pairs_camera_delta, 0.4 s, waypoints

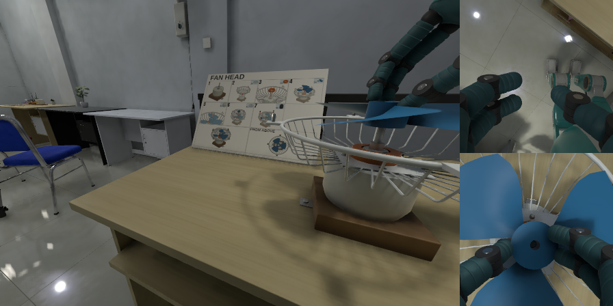R 217 -75 216, -36 78 51, 16 -48 86, 32, tips 0 -28 145, 12 18 147, -12 23 146. L -283 -138 87, 0 94 34, 99 -4 12, 25, tips 0 22 145, 12 -21 146, -12 -21 146. Base. Camera 195, 0 -94 -34

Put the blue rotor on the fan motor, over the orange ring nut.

R: position x=+0 y=+21 z=+7 grip=-15 thumb thumb_x=+0 thumb_y=+13 thumb_z=-3 index index_x=+0 index_y=-6 index_z=-1 middle middle_x=+0 middle_y=-14 middle_z=-5 | L: position x=+0 y=+0 z=+0 grip=+1 thumb thumb_x=+0 thumb_y=-1 thumb_z=+1 index index_x=+0 index_y=+0 index_z=+0 middle middle_x=+0 middle_y=+0 middle_z=+0 | base forward=+0 left=+0 turn_left=+0.0
